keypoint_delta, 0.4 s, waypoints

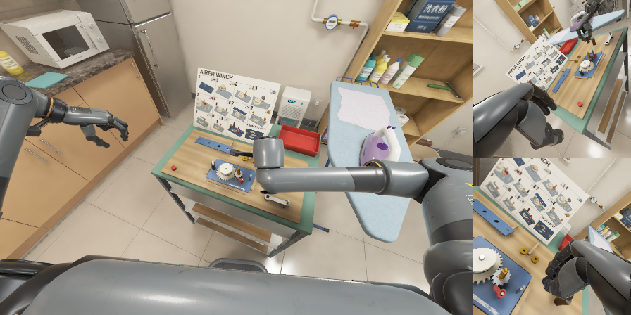R 92 489 347, -1 100 0, 33 1 95, 9, tips 16 33 123, 24 57 125, 6 61 124, -14 43 56. L -408 381 367, -1 100 1, -76 0 -65, 38, tips 17 -19 124, 26 -74 125, 6 -74 124, -13 -40 67. Camera 615, 0 79 61, 100 0 0

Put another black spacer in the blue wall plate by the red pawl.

R462511488505500509499499491t502510497i499494498m500495498r500500500 L499501500504499504497499498t500500500i500500500m500500500r500500500
